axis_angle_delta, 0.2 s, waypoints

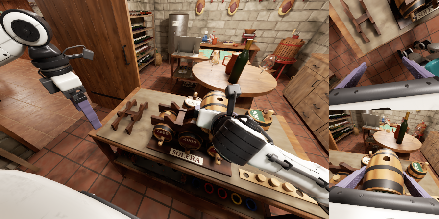R 513 -51 259, 86 0 -50, 0 -100 0, 123. L 320 390 269, 0 0 -100, -34 -94 0, 128. Base. Head 20 42. Camera 149 28 556, 70 25 -67, 34 -94 0

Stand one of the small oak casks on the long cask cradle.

right position: 0.0 0.0 -0.8; rotation: 0.02 -1.00 0.08 0.2; gripper: 12.8
left position: 0.0 0.0 0.0; rotation: 0.60 0.78 -0.19 0.1; gripper: 12.8
base: 0.0 0.0 0.0
head: -0.4 -0.1
